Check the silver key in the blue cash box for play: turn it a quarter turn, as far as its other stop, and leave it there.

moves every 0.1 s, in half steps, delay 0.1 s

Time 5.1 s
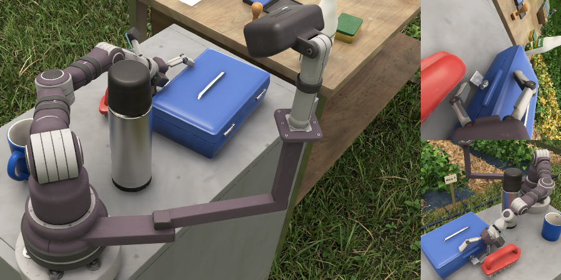C544 R497693496554562557559424527083e447652432

R499504496493496502479
R498504493496500507500
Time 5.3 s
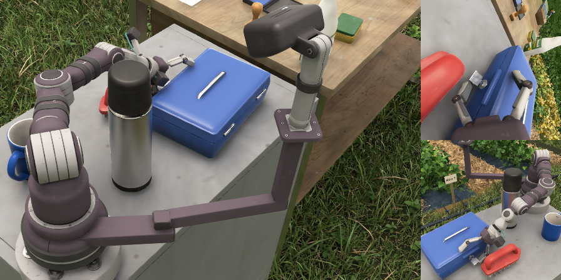C544 R497692496554562557558423528074e446652432

R496504492504508514490
R495500490513516519490
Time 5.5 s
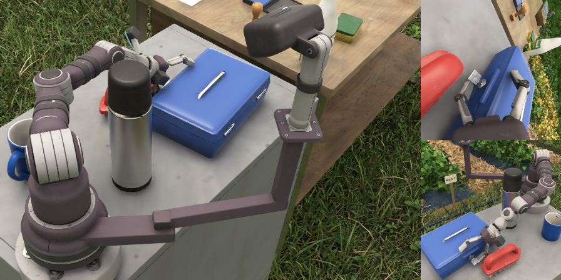C544 R497692496554562557558424529072e446651432

R495500490518522523490
R497502491518522523490
